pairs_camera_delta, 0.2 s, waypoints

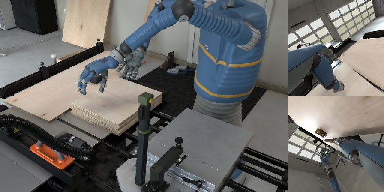R -121 -283 2060, -21 -22 -95, -11 97 -20, 45, tips 92 165 118, 47 228 154, 8 245 163, -31 231 155. L -304 -44 1730, -29 89 35, 77 0 64, 110, tips 27 -6 198, 37 -143 200, 7 -143 200, -22 -143 194. Camera 962, 1 -87 -50

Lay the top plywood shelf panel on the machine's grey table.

R: position x=-2 y=+9 z=-3 rotation rx=-0.1 ry=+0.2 rz=+0.2 grip=+1 thumb thumb_x=+1 thumb_y=-1 thumb_z=+0 index index_x=+0 index_y=+0 index_z=+0 middle middle_x=+0 middle_y=+0 middle_z=+0 ring ring_x=+0 ring_y=+0 ring_z=+0 | L: position x=+5 y=+56 z=-66 rotation rx=+1.8 ry=-11.4 rz=-12.9 grip=-1 thumb thumb_x=+0 thumb_y=+0 thumb_z=+0 index index_x=+0 index_y=+0 index_z=+0 middle middle_x=+0 middle_y=+0 middle_z=+0 ring ring_x=+0 ring_y=+0 ring_z=+0
